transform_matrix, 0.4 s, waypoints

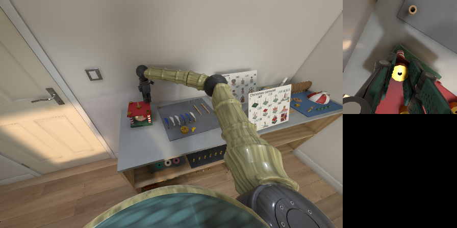R 912 -114 950, 0 1 -100, -98 -18 0, 23. Base. Head -21 42. Camera 128 -30 1491, 69 -26 -68, -35 -94 0
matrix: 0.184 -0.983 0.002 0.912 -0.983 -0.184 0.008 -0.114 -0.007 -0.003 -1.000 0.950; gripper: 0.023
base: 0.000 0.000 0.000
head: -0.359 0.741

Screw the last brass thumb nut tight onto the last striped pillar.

matrix: -0.591 -0.806 -0.010 0.912 -0.806 0.591 0.004 -0.115 0.003 0.010 -1.000 0.950; gripper: 0.000
